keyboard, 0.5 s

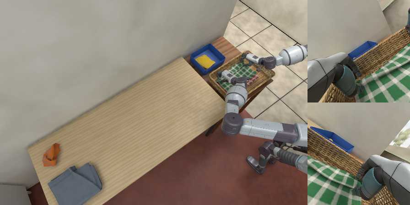R 785 1492 1112, -18 95 26, -54 -32 78, 27, tips 21 34 153, 29 82 155, 6 82 155. L 554 1491 945, -18 95 26, 53 32 -78, 25, tips 21 -35 153, 30 -80 154, 6 -81 154. Base. Camera 1500, -3 90 43, 100 4 0

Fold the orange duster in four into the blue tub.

R> a2 w4 i1 j1 x2 thumb 0 1 0 L> a3 r1 w4 i1 j1
